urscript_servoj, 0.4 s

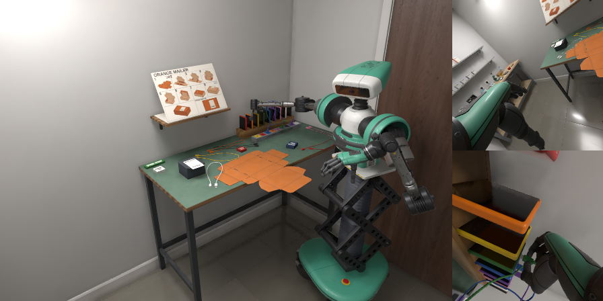R joints 2 80 5 55 10 -83 14, 191 -880 1027, -86 -33 -39, 37 -93 -3, 1, tips 17 36 106, 18 57 108, 6 45 63, -10 43 56, -22 42 51. L joints 7 48 45 132 85 -96 -6, 370 342 1129, 24 -13 -96, -84 46 -27, 96, tips 15 12 123, 21 -106 124, 4 -106 125, -13 -107 122, -28 -104 102. Torso joints 273. Base. Camera 1075 1281 1763, -24 -88 -42, -96 28 -4
servoj([0.0347, 1.4049, 0.0937, 0.9656, 0.1733, -1.4545, 0.2520]) # right
rq_move(253) # right
set_thumb([0.017, 0.036, 0.106]) # right
set_index([0.018, 0.057, 0.108]) # right
set_middle([0.006, 0.045, 0.063]) # right
set_ring([-0.010, 0.043, 0.056]) # right
set_little([-0.022, 0.042, 0.051]) # right
servoj([0.1234, 0.8329, 0.7789, 2.3069, 1.4843, -1.6799, -0.1114]) # left
rq_move(0) # left
set_thumb([0.015, 0.012, 0.123]) # left
set_index([0.021, -0.106, 0.124]) # left
set_middle([0.004, -0.106, 0.125]) # left
set_ring([-0.013, -0.107, 0.122]) # left
set_little([-0.028, -0.104, 0.102]) # left
set_torso([0.273])
set_base([0.000, 0.000, 0.0000])

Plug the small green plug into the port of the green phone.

servoj([0.0453, 1.4036, 0.0826, 0.9619, 0.1718, -1.4533, 0.2504]) # right
rq_move(254) # right
set_thumb([0.020, 0.049, 0.099]) # right
set_index([0.021, 0.045, 0.101]) # right
servoj([0.1244, 0.8345, 0.7774, 2.3079, 1.4841, -1.6794, -0.1092]) # left
set_base([0.000, 0.000, 0.0002])
